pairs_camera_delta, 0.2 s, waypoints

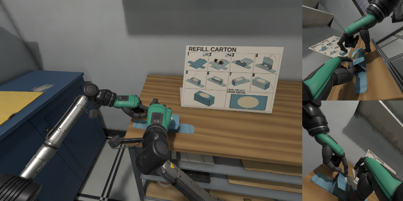R 18 63 490, 10 22 97, 9 -97 21, 35, tips 16 13 110, 15 81 111, 6 44 74, -10 40 66, -22 39 60. L -46 76 548, 40 70 60, -91 38 16, 0, tips 33 -78 95, 27 -110 121, 6 -41 64, -10 -38 59, -22 -37 55. Base. Camera 427, -2 -79 -61

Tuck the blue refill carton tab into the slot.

R: position x=+1 y=+1 z=+11 grip=+1 thumb thumb_x=+0 thumb_y=+0 thumb_z=+0 index index_x=+0 index_y=+0 index_z=+0 middle middle_x=+0 middle_y=+0 middle_z=+0 ring ring_x=+0 ring_y=+0 ring_z=+1 little little_x=+0 little_y=+0 little_z=+0 | L: position x=-2 y=+8 z=+7 rotation rx=-0.3 ry=-1.4 rz=+1.6 thumb thumb_x=+0 thumb_y=-1 thumb_z=-1 index index_x=-3 index_y=+21 index_z=+5 middle middle_x=+0 middle_y=+0 middle_z=+0 ring ring_x=+0 ring_y=+0 ring_z=+0 little little_x=+0 little_y=+0 little_z=+0 | base forward=+0 left=+0 turn_left=+0.0
